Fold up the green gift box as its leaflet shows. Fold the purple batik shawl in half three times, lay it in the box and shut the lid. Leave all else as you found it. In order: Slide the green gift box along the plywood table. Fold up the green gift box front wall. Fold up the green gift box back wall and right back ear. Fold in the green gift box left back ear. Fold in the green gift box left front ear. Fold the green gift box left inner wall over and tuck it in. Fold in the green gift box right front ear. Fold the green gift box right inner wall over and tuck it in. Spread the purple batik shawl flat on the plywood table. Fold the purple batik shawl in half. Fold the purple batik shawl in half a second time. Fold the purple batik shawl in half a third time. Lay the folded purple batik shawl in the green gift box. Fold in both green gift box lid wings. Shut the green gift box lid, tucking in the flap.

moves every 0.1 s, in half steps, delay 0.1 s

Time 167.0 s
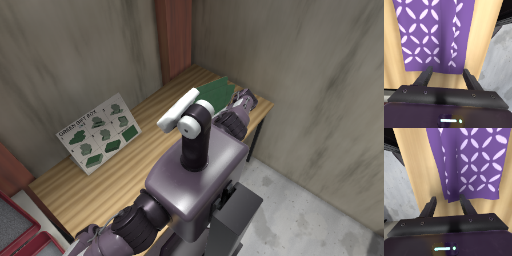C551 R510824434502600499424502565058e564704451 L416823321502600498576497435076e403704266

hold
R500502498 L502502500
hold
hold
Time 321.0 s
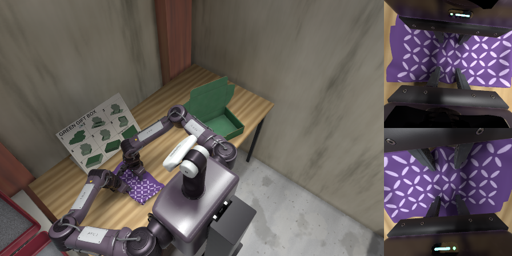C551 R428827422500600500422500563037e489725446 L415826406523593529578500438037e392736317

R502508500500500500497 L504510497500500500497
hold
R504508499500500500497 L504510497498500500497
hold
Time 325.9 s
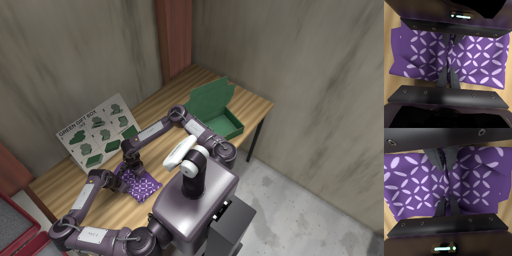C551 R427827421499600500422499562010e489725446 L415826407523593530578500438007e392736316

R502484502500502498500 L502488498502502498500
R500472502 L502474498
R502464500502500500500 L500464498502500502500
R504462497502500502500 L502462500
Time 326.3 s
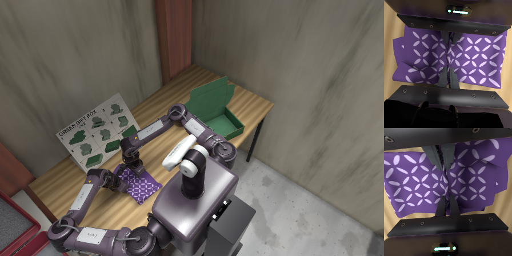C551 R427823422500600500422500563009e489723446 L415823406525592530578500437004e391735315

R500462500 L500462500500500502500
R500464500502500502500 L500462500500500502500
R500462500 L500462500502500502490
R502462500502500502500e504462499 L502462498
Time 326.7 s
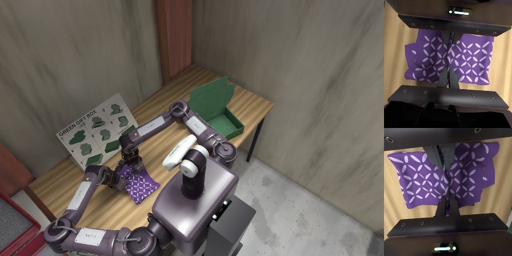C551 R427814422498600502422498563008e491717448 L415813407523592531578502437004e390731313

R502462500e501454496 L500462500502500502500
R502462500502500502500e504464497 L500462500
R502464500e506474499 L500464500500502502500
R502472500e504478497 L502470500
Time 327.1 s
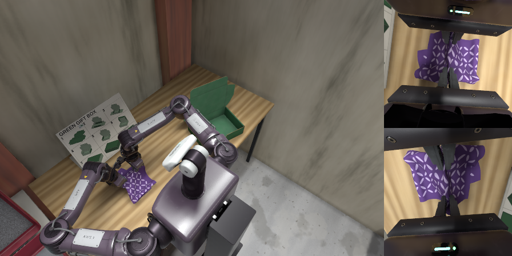C551 R427806422497600503422496563008e492710447 L415805406522592533578503437003e389728312

R500480500e502484498 L502480500500500502500
R502490500e500490498 L500490500
R502498500e500494498
hold
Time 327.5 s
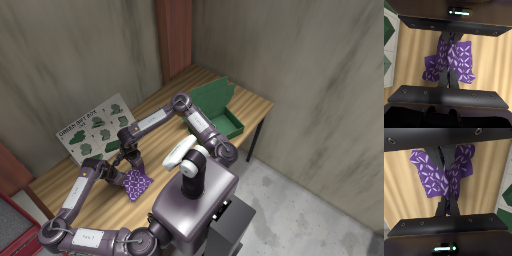C551 R427801422497600503422496563008e493706447 L415800407521592533578504437003e389726312

hold
hold
hold
hold
R502508500500500502540
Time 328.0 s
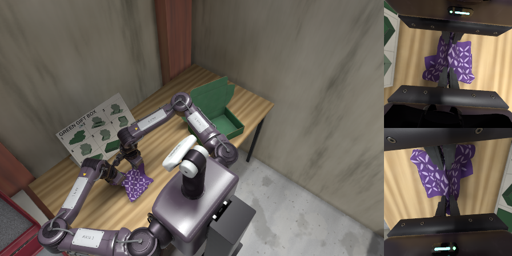C551 R427801422497600503422496563008e493706447 L415800407521592533578504437003e389726312

R502514500500500502540
R502518500500500500540
R502518500500500500540
R502518500500500500540
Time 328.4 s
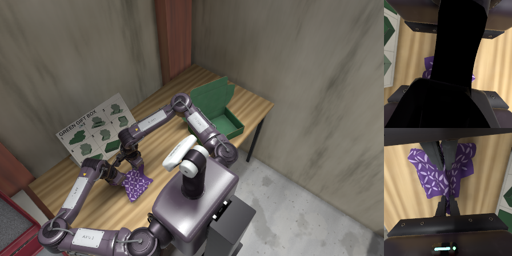C551 R427804422496600503422495563023e493708447 L415801407521592533578504437003e389726312

R502516498500500500540
R502512498500500500540
R502510500500500500533
R502510500
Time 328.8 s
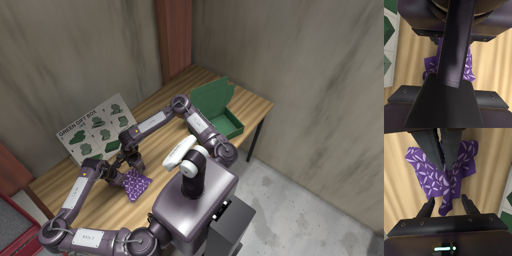C551 R427806422497600503422496563074e492709447 L415800407521592533578504437003e389726312

R502508500
R500508498
R500508498
hold
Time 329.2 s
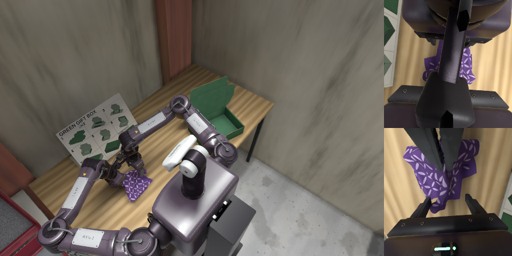C551 R427808422497600503422496563085e492710447 L415800407521592533578504437003e389726312

hold
hold
R502504498498500502500
R501510496497502505500
R501516494495502505500
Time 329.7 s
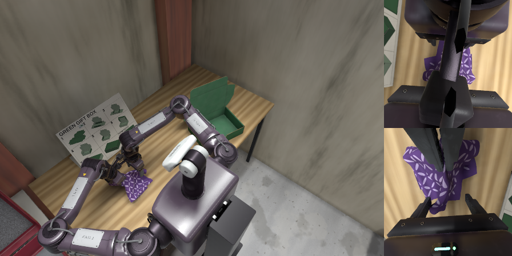C551 R427809422496600502422496563085e492711447 L415800407521592533578504437003e389726312

R499518492491500507500
R499522492489500508500
R499522492491500507500
R499520492491500509500
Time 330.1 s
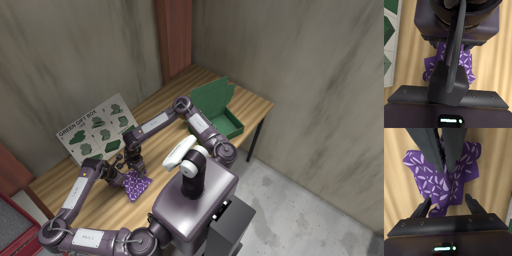C551 R426814420490599494423496564085e496715450 L415800407521592533578504437003e389726312

R501520492491500509500
R501516494493500507500
R499512496495500505500
R499506496
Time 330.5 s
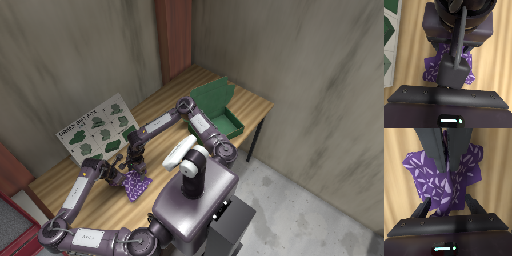C551 R426817419485598489423496564085e498718452 L415800407521592533578504437003e389726312

hold
hold
hold
R504488501
R506472503500498498500
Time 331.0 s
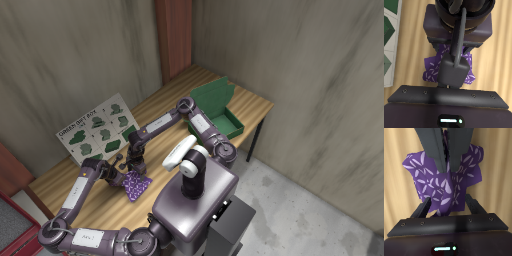C551 R426816419485598489423496564085e499718453 L415800407521592533578504437003e389726312

R511454505e510466503
R517444504
R525442505502500498500
R529448506
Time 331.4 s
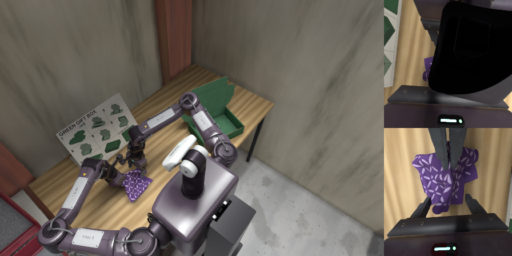C551 R430804420486598489423496563085e504711454 L415800407521592533578504437003e389726312

R519470503502500500500
hold
hold
hold
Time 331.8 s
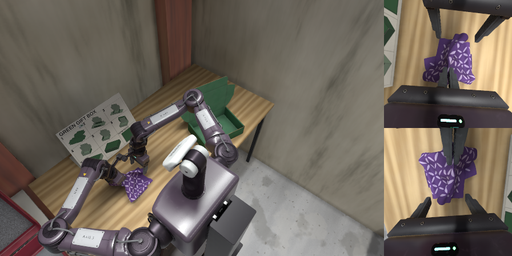C551 R432800421486599490423496563085e506708455 L415801407521592533578504437003e389726312

hold
hold
R525490492506500497460
R548482485510500497460
R554498478511500494460
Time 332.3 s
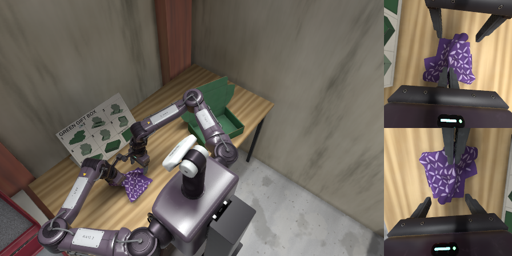C551 R434800420487599491423496563085e507708455 L415801407521592533578504437003e389726312

R551524473511500492500
R537548477509500491500
R522560487505500489465e466520489
R511564492503500490500
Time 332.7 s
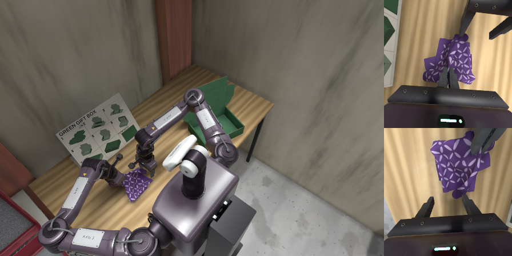C551 R444804416492600499422495563063e506708455 L415800407521592533578504437003e389726312

R505562493501500490500
R503552494
R499538496501500496500
R502520498
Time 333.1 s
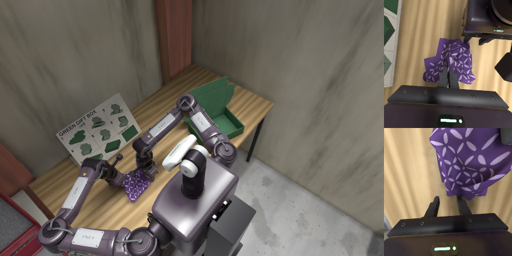C551 R445817414499600500422500563042e499714453 L415801407521592533578504437003e389726312

R502506498500500500500
hold
hold
hold
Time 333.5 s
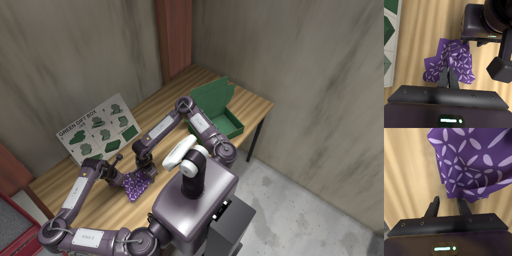C551 R445819414500600500422500563042e498716452 L415800407521592533578504437003e389726312

R500508500
R498516500
R498526502
R499530504
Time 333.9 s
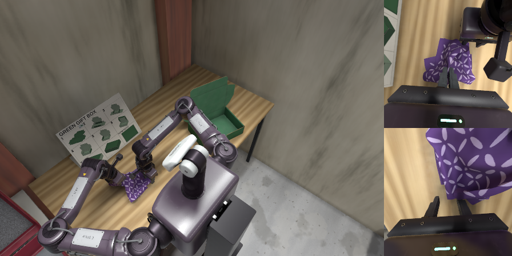C551 R445822414501600500422500563042e497718452 L415800407521592533578504437003e389726312

R498526502500500502500
R498520500
R500512500
hold
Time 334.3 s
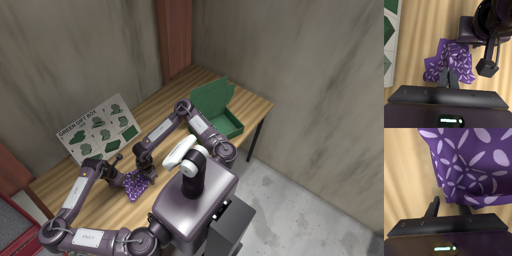C551 R444827415500600500422500563042e497720451 L415800407521592533578504437003e389726312

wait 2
R502502500
R502504500
R502506498
R500506498
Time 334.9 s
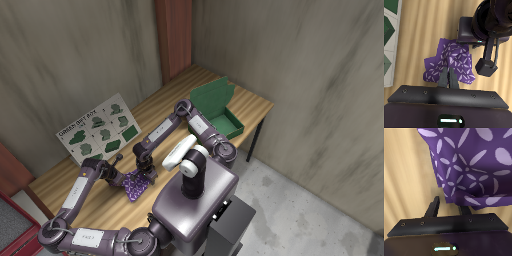C551 R444827415500600500422500563042e497721451 L415800407521592533578504437003e389726312

hold
hold
R502504500500500500496
hold
hold
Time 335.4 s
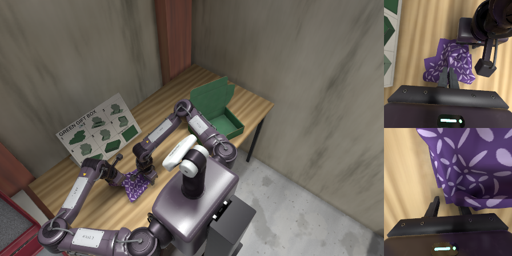C551 R444827415500600500422499563040e496721451 L415800407521592533578504437003e389726312

R502504500500500500496
R502504498500500500496
R504504497500500500496
R504504497498500498496
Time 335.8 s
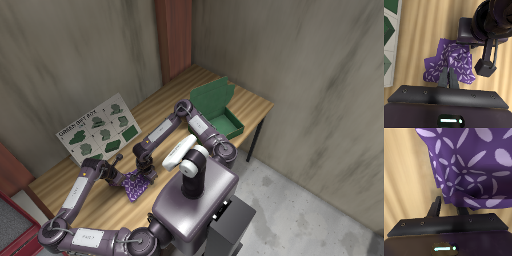C551 R444827415499600501422499563032e496721451 L415800407521592533578504437003e389726312

R504502499498500498496
R504504499500500500496
R504504499500500500496
R504504497500500498496
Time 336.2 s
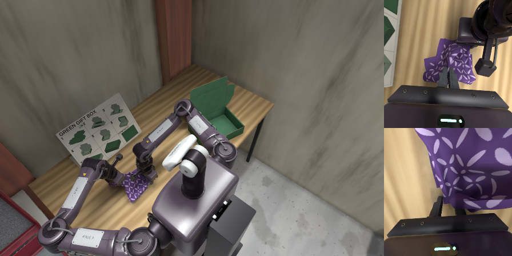C551 R444827415499600500422499563024e497721452 L415800407521592533578504437003e389726312

R502506498500500498496
R502506498500500500496
R504506497500500500496
R504508499
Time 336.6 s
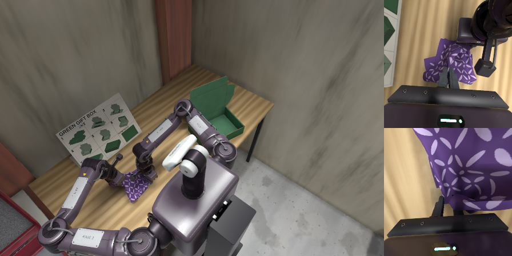C551 R444827415499600500422499563017e496721451 L415800407521592533578504437003e389726312

R504508499500500498496
hold
R504506497498500500496
hold
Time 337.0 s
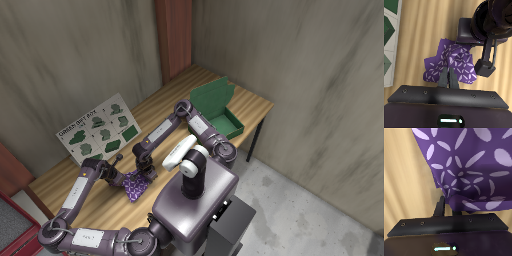C551 R444827415499600500422499563011e497721451 L415800407521592533578504437003e389726312

R504508499500500498497
hold
R504508497500500500497
hold
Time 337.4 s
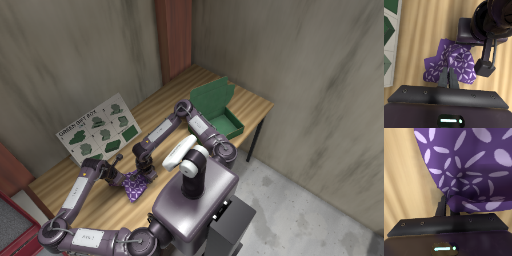C551 R444827415500600500422500563003e496721451 L415800407521592533578504437003e389726312

R504508499500500500497
hold
hold
R504508499500500498506
hold
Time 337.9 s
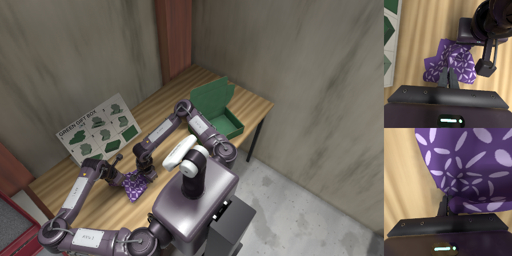C551 R444827415499600500422499563002e497721451 L415800407521592533578504437003e389726312

hold
hold
hold
hold
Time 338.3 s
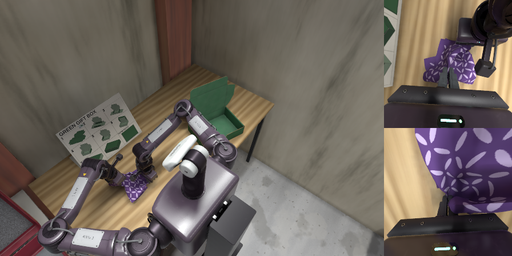C551 R444827415500600500422499563002e496721451 L415800407521592533578504437003e389726312

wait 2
R506496497500500500490
R509490495
R511486492
R513480490
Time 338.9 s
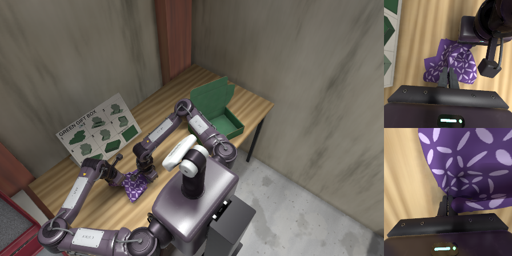C551 R445825414500600500422499563002e497720452 L415800407521592533578504437003e389726312

R511482492498500498500
R507488495
R503494495
hold
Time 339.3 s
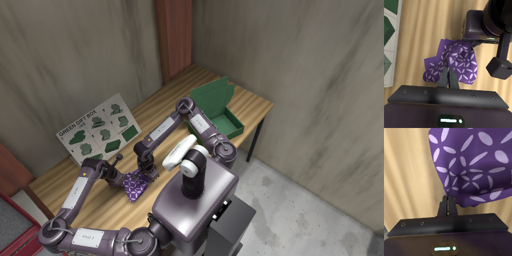C551 R447822413500600499422501563002e499718452 L415800407521592533578504437003e389726312

hold
hold
R504502497 L502508500
R505504495 L500518500
R507504495498500502500 L498526502
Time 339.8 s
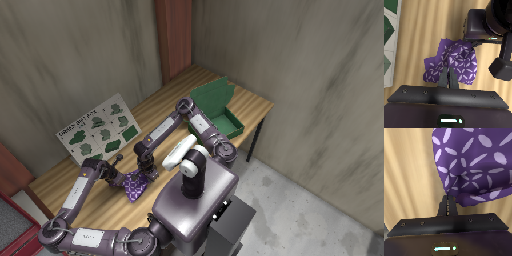C551 R447822412500600499422501563002e499719452 L415802407521592533578504437003e389726312

R509504495 L496532503
R509504493498500502500 L496536503
R509506493498502502500 L496536503
R509506493498502502500 L496536503
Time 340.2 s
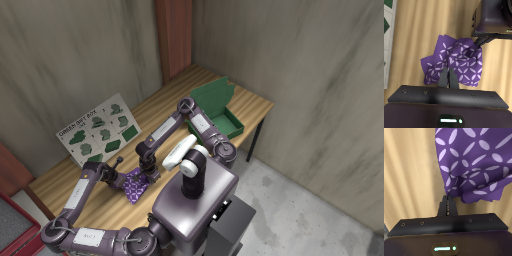C551 R449823411499600498422500563002e500719453 L414809408522592533578504437003e390729313

R509504493498500502500 L496536503
R509504493498500502500 L497536505
R509504493498500502500 L496536503
R509506493498500502500 L496536503
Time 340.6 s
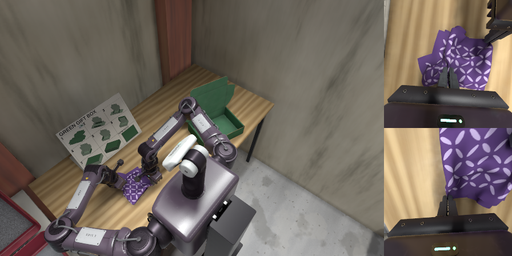C551 R451824410497600497423500563002e502720454 L413817409522592532578504437003e390733315

R509506493498500502500 L496534503
R507504493498500502500 L496530503
R505502495 L498522502
L500514498
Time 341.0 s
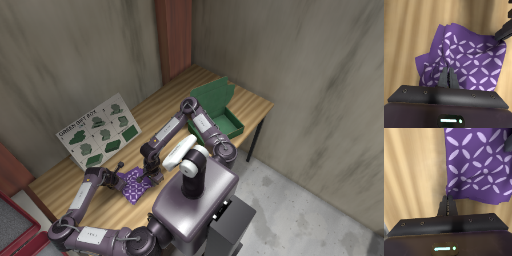C551 R452824409496600495423499563002e504721455 L412823410522592533578504437003e392736316

L499508496500500502500
L500506498
hold
hold
L500502498500500500529
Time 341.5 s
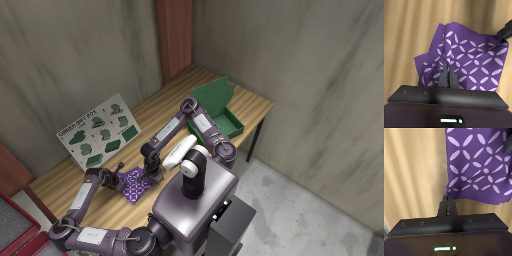C551 R452824408496600495423499563002e504721455 L412823410521592533577505437003e392736316

L500500498
L500496498
L500494498
L502490498
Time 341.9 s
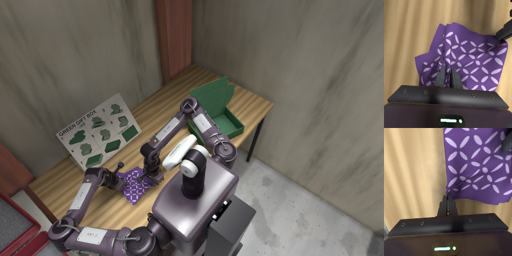C551 R452824409496600495423500563002e504721455 L411822410521592533577505437029e391736316

L502486498e498488502
L499478494e496482499
L499472490
L499462480
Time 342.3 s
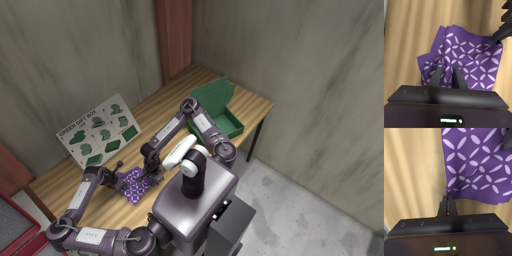C551 R452824409496600495423500563002e504721455 L411819409521592533577505437032e391734315

L502456469
L508470456
L517488447498500498500
L525498444497502496500
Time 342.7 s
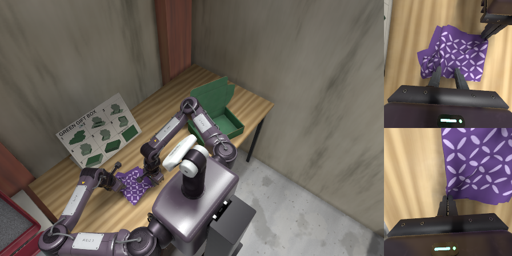C551 R452824409496600495423500563002e504721455 L412811401521592533578505437032e389730308

L531504445
L535506447497500496500
L536506451497502494500
L529506462
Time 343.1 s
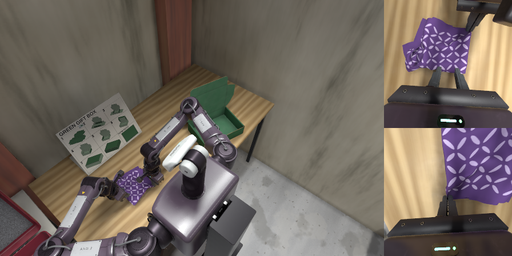C551 R452824408496600495423500563002e504721455 L419811389524592531577502436032e389731297

L522506471e501496480
L514504484500500498500
hold
hold
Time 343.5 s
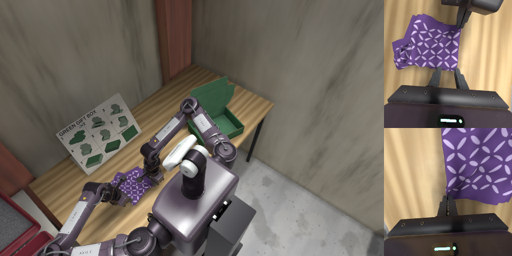C551 R452824408496600495423500563002e504721455 L423812384526591531577500436032e390731292

hold
R502494500498502500528
R502482502496502503500
R507472505495502505500
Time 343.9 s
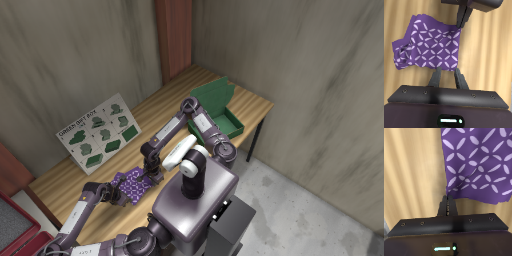C551 R452823409495600494423500564002e504721455 L422812384526591531577500436032e390731292

R509466509491502507500
R512466512491502509500e555480519
R512468516491502511500e559480516
R511472519493506511500 L502500500501506504500
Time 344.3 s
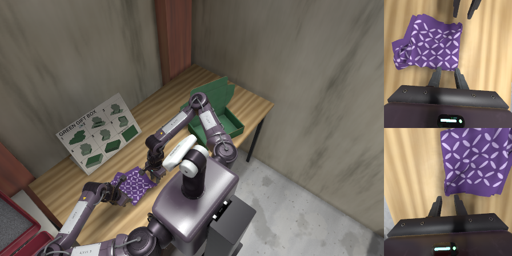C551 R454816411489599489424499565030e514717459 L423812384526591531577500436032e390731292

R511476519495510511500 L504500499499512506500
R510482517495510511500 L504502499499520510500
R508484517495512511500 L504502499502524512500
R508484517497512510500 L506502501502526512500
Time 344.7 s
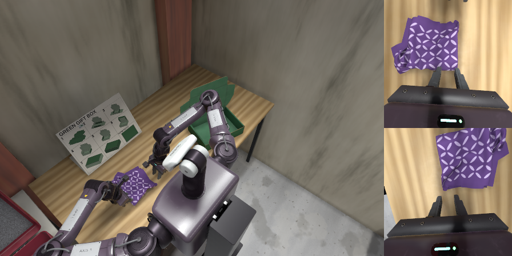C551 R456810415480597486429496570030e527716462 L423812384524593528569504427032e389730295

R508484515497512508500 L506502501500528514500
R506484513497512508500 L506502501500528514500
R506486515495512509500 L506502501500526512500
R508486515495512509500 L506502499500526512500
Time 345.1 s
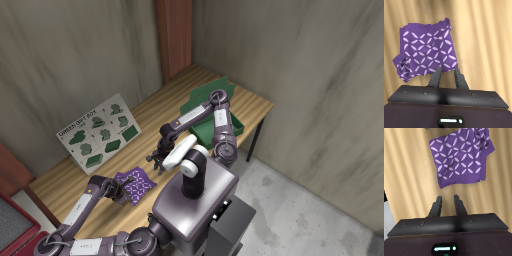C551 R457806419472595486436493577030e537716462 L424812385520595524551510415032e389729299

R506484513495512511500 L506500499500528512500
R504484514495512511500 L506500501499528510500
R504486514495512509500 L504502501499528510500e502488526
R502486514495512509500 L506502501499528510500
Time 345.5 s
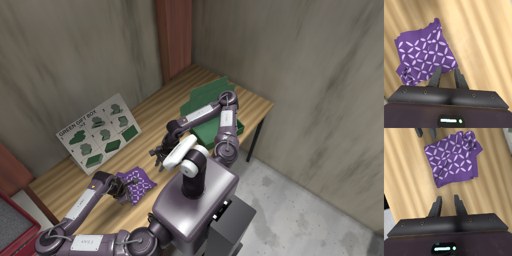C551 R458802423462591485446492584030e550717461 L425812385516597519528514405032e389726306

R502488514495512507500 L506502499499528510500
R502488514495512507500 L506504499499528508500
R500486514495512509500 L504502501499528508500
R498488514493512509500 L506502501499528508500
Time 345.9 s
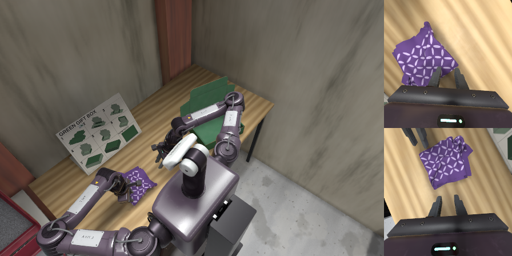C551 R458799426457589485453492588030e555717460 L426813386514598515509514401032e389725309

R498488514493512509500 L506504501499528508500
R496488513495512507500 L506508501497528508500
R495490511495512507500 L506510499497528508500e504486530
R497492510495510505500 L504510499497530508500e506488527
